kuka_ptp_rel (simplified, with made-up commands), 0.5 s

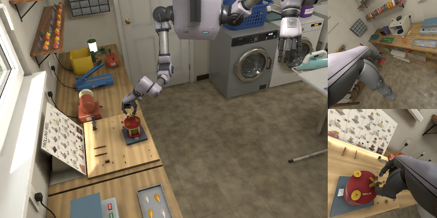R joints 19 -6 82 -45 -98 82, 502 -337 179, 1 -2 -100, 4 -100 2, 19, tips 15 23 124, 23 70 125, 5 43 74, -11 40 66, -27 37 59. L joints -23 142 75 -27 43 166, 592 425 635, 0 0 -100, -100 0 0, 96, tips 15 12 123, 26 -105 124, 5 -106 125, -16 -106 122, -40 -102 103. Torso joints 754. Base. Camera 1687 240 1127, -77 -24 -59, -24 97 -7

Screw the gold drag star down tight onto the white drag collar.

R: PTP_REL {A1 -7.35, A2 2.03, A3 11.35, A4 8.46, A5 13.84, A6 -25.97}
